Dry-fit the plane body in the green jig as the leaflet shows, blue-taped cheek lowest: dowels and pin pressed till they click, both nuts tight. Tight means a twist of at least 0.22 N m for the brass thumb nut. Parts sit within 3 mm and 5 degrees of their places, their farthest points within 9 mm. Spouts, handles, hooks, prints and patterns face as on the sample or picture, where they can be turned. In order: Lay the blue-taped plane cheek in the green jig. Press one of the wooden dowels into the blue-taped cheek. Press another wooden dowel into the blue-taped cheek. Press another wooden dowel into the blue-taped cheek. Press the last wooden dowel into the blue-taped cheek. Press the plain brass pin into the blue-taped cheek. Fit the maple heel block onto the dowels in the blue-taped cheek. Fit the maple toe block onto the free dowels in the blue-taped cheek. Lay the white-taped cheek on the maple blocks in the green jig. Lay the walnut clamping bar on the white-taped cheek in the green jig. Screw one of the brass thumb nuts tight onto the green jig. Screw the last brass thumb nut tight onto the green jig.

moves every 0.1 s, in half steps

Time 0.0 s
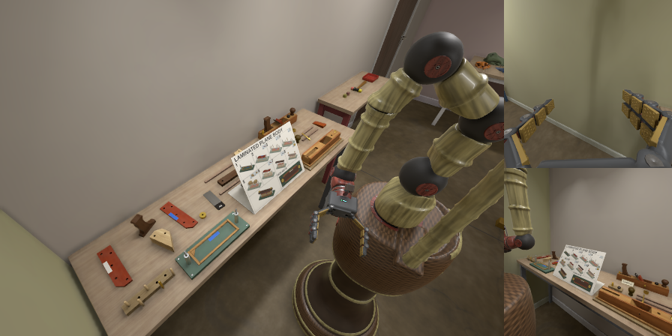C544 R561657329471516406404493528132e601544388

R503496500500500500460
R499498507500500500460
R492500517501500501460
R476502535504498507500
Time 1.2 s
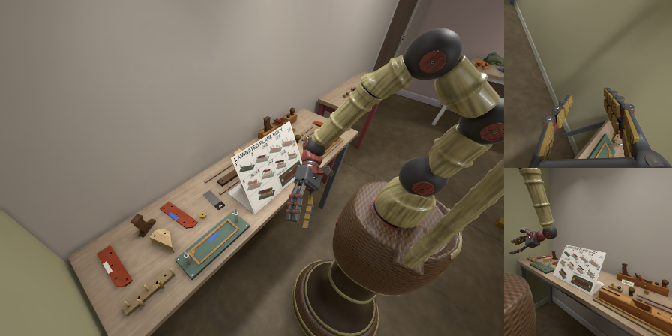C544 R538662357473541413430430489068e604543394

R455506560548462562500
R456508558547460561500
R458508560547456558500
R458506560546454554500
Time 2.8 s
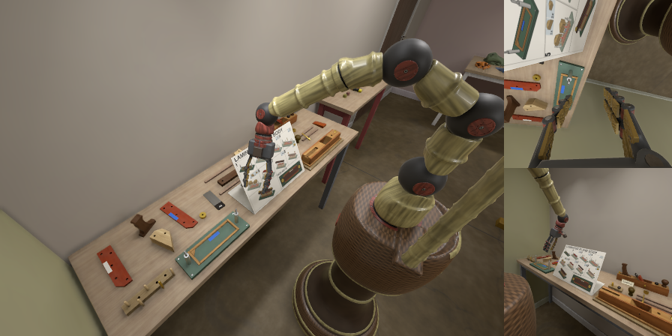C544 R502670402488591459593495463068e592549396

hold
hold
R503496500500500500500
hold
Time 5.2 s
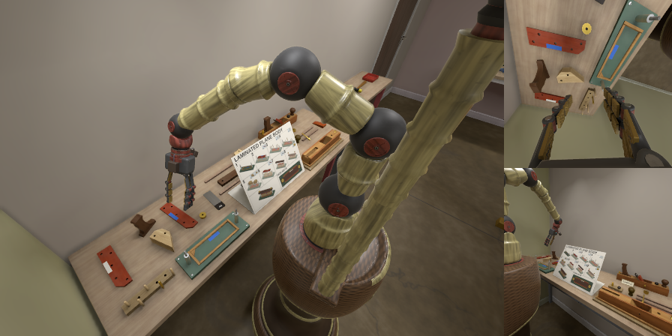C544 R431670382488591460593496464068e522549376

hold
hold
hold
hold
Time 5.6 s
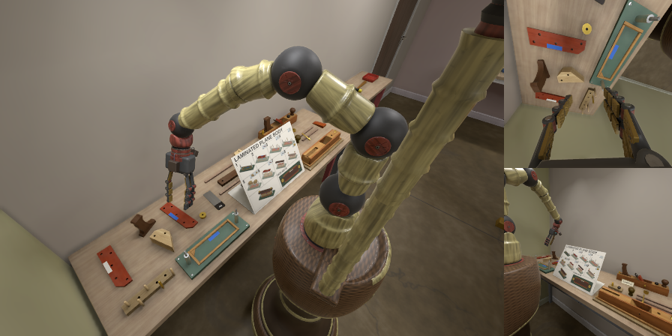C544 R431670382488591460593497464068e521549376

hold
hold
hold
hold
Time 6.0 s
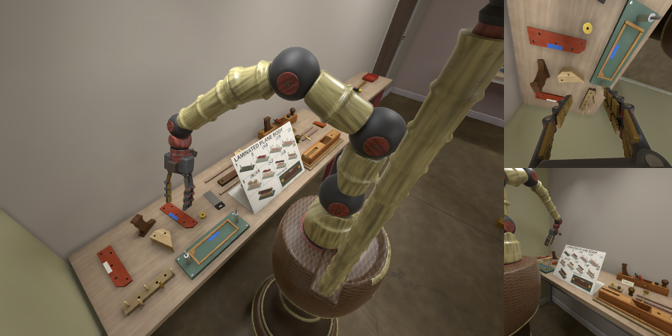C544 R431670382488591460593496464068e521549376

R496502510501498501500
R484510521503494503500
R470520538510478507500
R461526551517462511500
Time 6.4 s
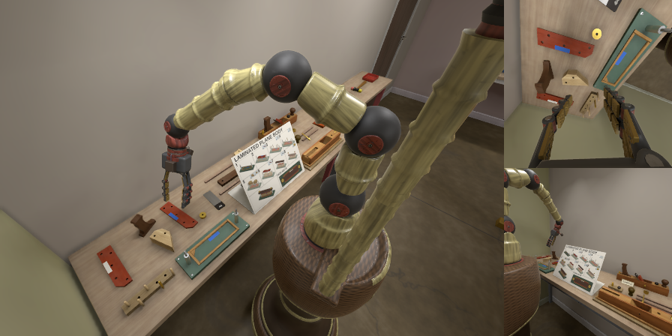C544 R426673387489592463597501474068e517551378

R456530561525442514500
R453534564531428517500
R456544561534420517500
R462556552535418513500
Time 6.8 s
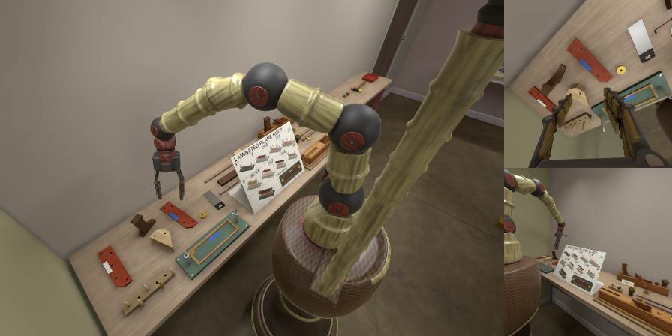C544 R418681398494597475598511518068e506559381

R469568542534416508500
R475576534531416506500
R484582524525426503500
R492580514520440500500
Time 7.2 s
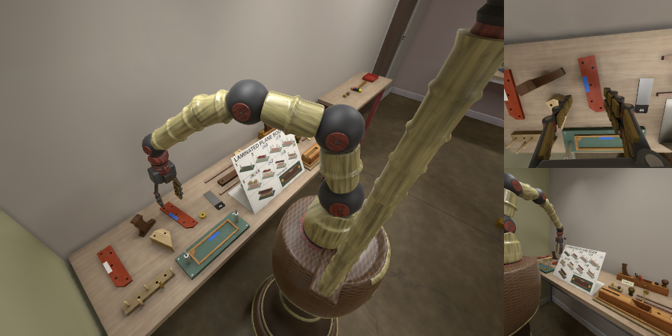C544 R412697406499600493571505570068e496569382

R499570507514462500500
R501554504508482500500
R501532501
R503512500
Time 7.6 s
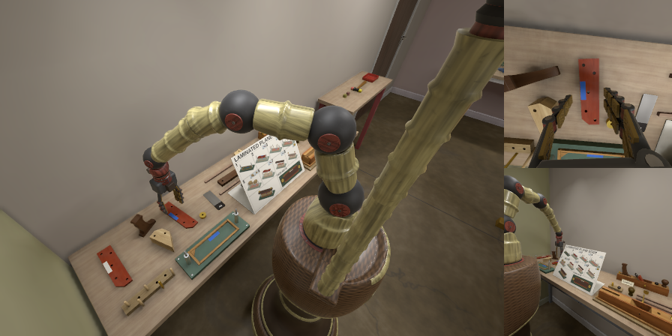C544 R411709407501600500557500582068e491575381

R503502500
hold
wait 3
R506494500
R507492501
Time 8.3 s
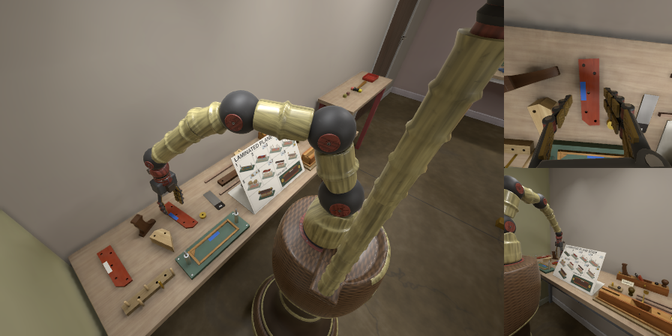C544 R411710407500600500558500582068e491576381

hold
hold
hold
R504502499
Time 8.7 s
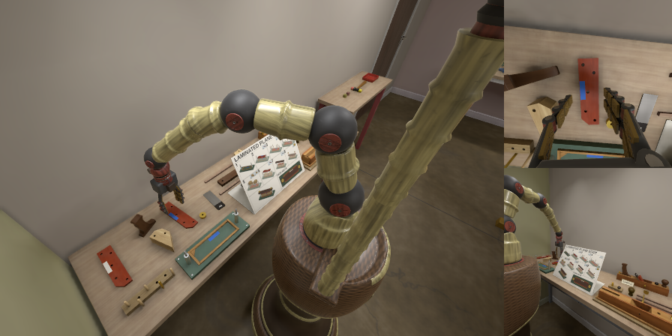C544 R412709407500600500558500582068e492575381

R507508499
R513520499
R516528499
R517538497
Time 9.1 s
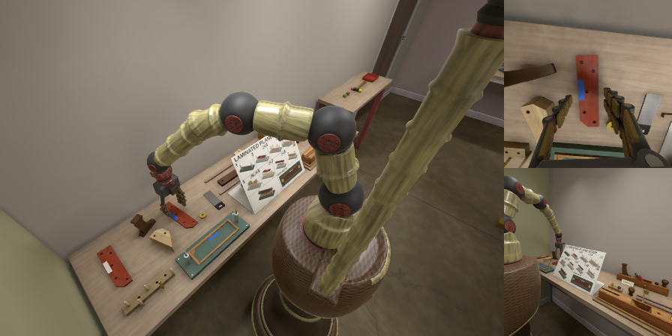C544 R414714406500600500558500582068e491577382

R513540496500502503500
R508538497
R503532500
R501522501
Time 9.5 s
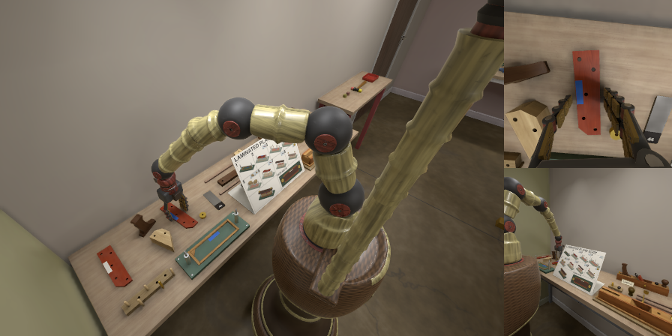C544 R415722406499600500558500581068e490581382

R504512501
R503502500
hold
R503496500500500500477
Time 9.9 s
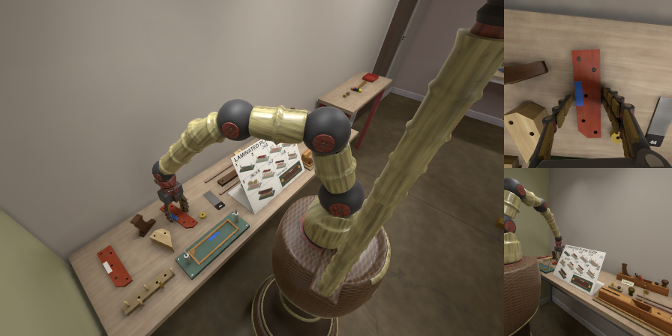C544 R415724406499600500558500581068e489582382

hold
hold
hold
hold
hold
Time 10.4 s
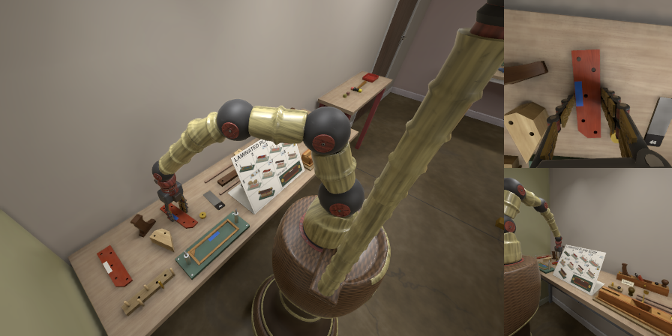C544 R415724406500600500558500581054e489582382

hold
hold
hold
hold
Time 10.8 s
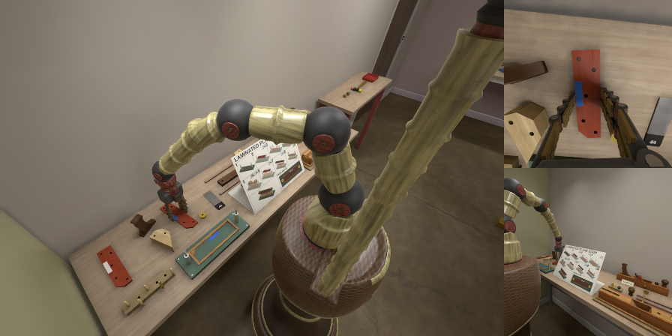C544 R415724406500600500558500581053e489582382

hold
hold
R503486500
R503472500
R504446499500504500500e511482494
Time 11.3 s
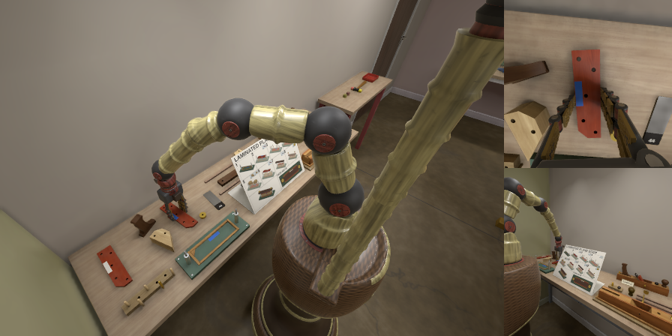C544 R415722406500600500558500581053e490581382

R507424499500508500500e521468493
R514402494500522500500e531454489
R523388489500536500500
R534390477499552499500
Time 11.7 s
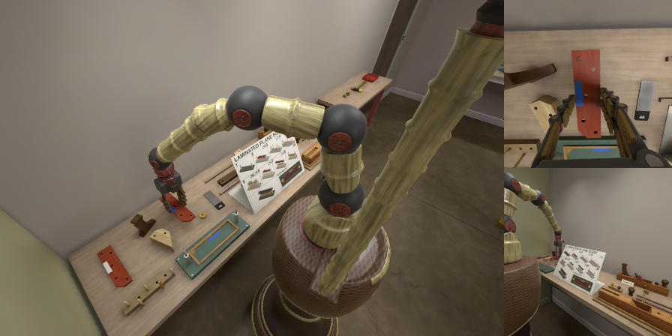C544 R416707405499600500567500574053e498570379

R547396467499562499500
R564410456499566499500
R578424448499568499500
R589442439499568499500
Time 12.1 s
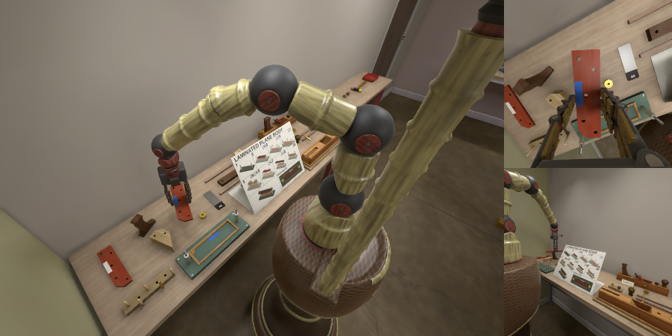C544 R428686396499600501594501534053e513556372

R595458436499568499500
R597474433499568499500
R597488433497570497500
R595516433497570497500
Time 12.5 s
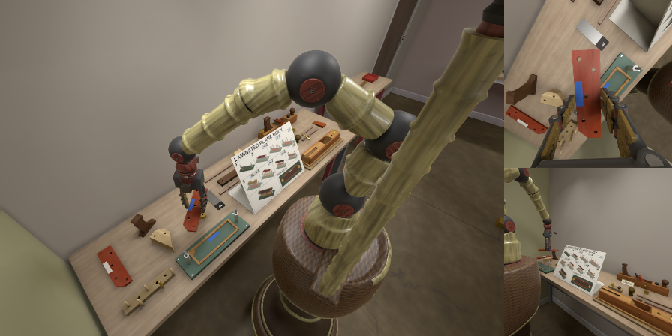C544 R447680383499600501599501486053e530547365

R585546440499568499500
R565578455499564499500
R544596470497558500500
R525602483497544500500
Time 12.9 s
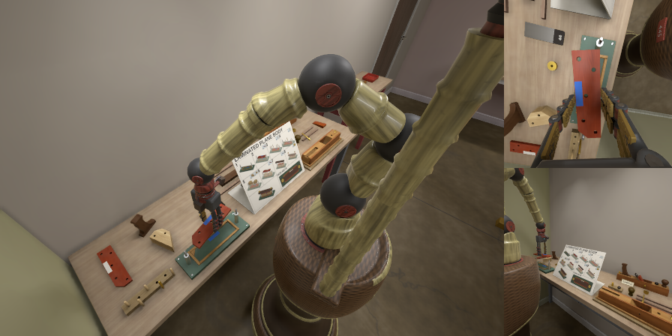C544 R461694373501600501583500444053e532549362

R517598491500530500500
R508578497500516500500
R507556499
R503528500
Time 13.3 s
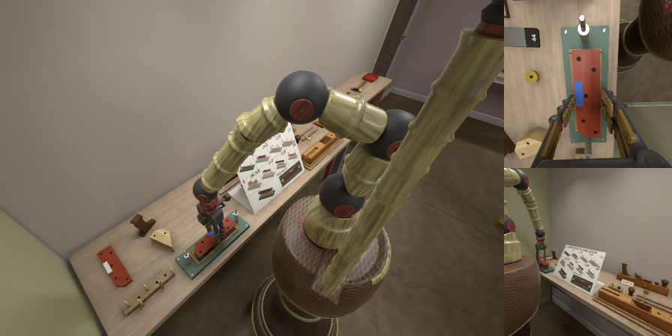C544 R462711372502600501573499432053e523557363

R503512500500500503500
hold
hold
hold
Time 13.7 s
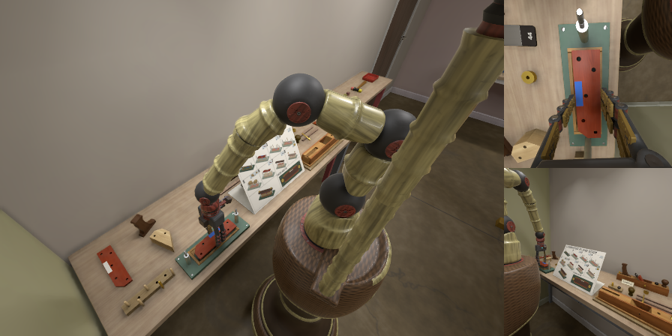C544 R463713372501600501573500432053e522558363

hold
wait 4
R503502500
R501508501500502500500
R500512503
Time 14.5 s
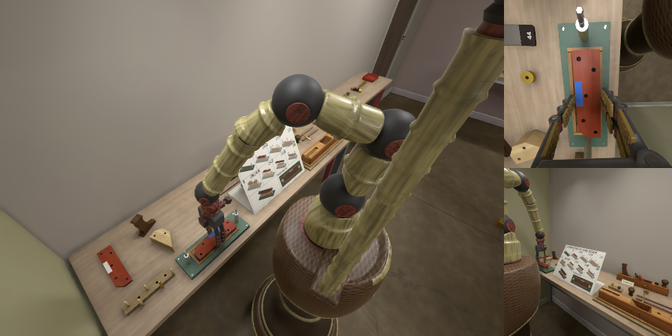C544 R463714372501600501573500432053e521559364

R499510504500502500500
R500510503
R501510501499502501500
R503508500
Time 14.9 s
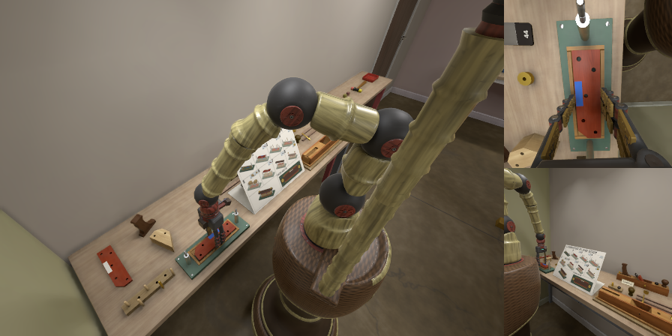C544 R462717372501600501572500431053e519560364

R501504501
R503502500
hold
hold
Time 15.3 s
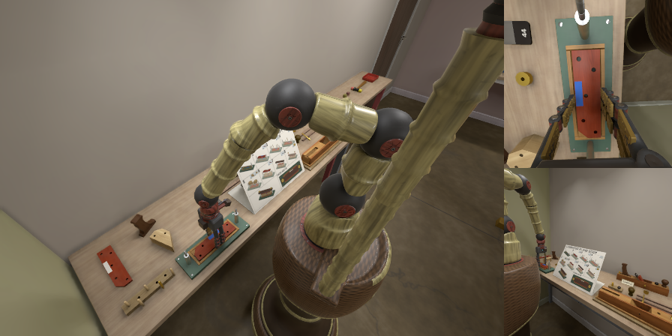C544 R462718372501600501572500431053e518561364

hold
R503496500
hold
hold
